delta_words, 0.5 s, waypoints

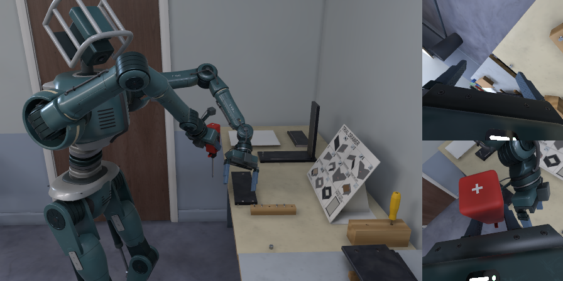R 2 536 1316, 38 69 61, 85 2 -53, 42. L 102 661 1239, -13 72 -68, 89 39 25, 110. Base. Camera 829, 0 36 93, 100 1 0

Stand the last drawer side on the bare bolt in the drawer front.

R up 1 tipaway 0 close 10 L left 13 down 78 away 101 tipaway 29 cw 18 tipright 3 B500500500
